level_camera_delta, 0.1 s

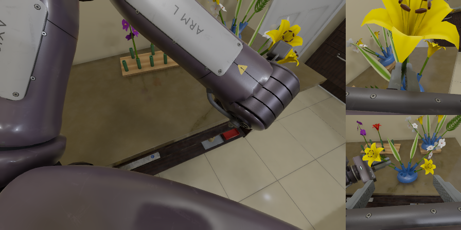R 385 116 210, -41 50 76, 88 0 47, 110. L 231 241 350, 52 13 84, 77 36 -53, 7. Base. Camera 476, 0 83 55, 100 0 0

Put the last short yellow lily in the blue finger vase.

R500500499500500500500 L524535490500499499501 B500500500
